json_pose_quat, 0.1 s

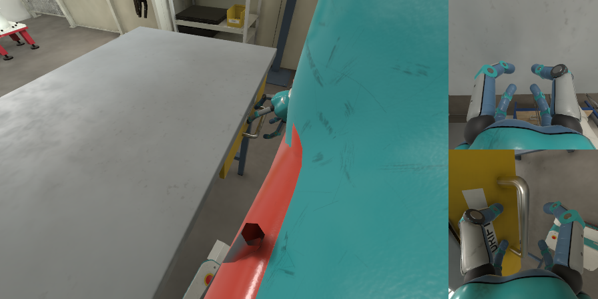R 216 -480 778, 57 6 -82, -66 63 -42, 85, tips 0 -49 123, 49 0 124, 0 49 123, -50 0 124. L 277 273 970, -1 0 -100, 78 -62 -1, 40, tips 0 27 123, 27 0 123, 0 -27 123, -26 0 123. Base. Head -60 52. Camera 113 -65 1159, 31 -53 -79, -86 -50 0
{"right": {"position": [0.216, -0.480, 0.778], "rotation": [0.284, -0.417, 0.857, -0.105], "gripper": 0.085, "thumb": [0.000, -0.049, 0.123], "index": [0.049, 0.000, 0.124], "middle": [0.000, 0.049, 0.123], "ring": [-0.050, 0.000, 0.124]}, "left": {"position": [0.277, 0.273, 0.970], "rotation": [0.002, -0.900, -0.436, 0.002], "gripper": 0.040, "thumb": [0.000, 0.027, 0.123], "index": [0.027, 0.000, 0.123], "middle": [0.000, -0.027, 0.123], "ring": [-0.026, 0.000, 0.123]}, "base": [0.000, 0.000, 0.000], "head": [-1.045, 0.909]}

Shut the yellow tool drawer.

{"right": {"position": [0.235, -0.478, 0.778], "rotation": [0.285, -0.414, 0.858, -0.106], "middle": [0.000, 0.049, 0.124], "ring": [-0.054, 0.000, 0.124]}, "left": {"index": [0.028, 0.000, 0.123]}}
